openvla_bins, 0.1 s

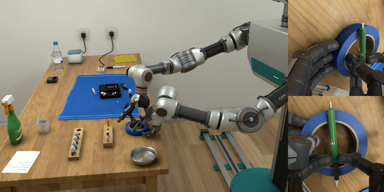R -28 132 1514, -10 97 21, -94 -17 30, 4, tips 0 -13 129, 23 90 138, 0 8 131, -23 91 138. L 11 158 1467, -36 66 66, -67 -67 31, 18, tips 0 24 145, 23 -5 146, 0 -11 147, -23 -7 145. Base. Camera 769, -3 -91 -41

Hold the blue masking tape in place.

128 128 128 128 128 128 10 128 127 127 128 128 128 128 130 128 128 128 128 128 128 128 128 128 128 7 128 128 128 128 128 128 128 128 128 128 128 128 128 128 128
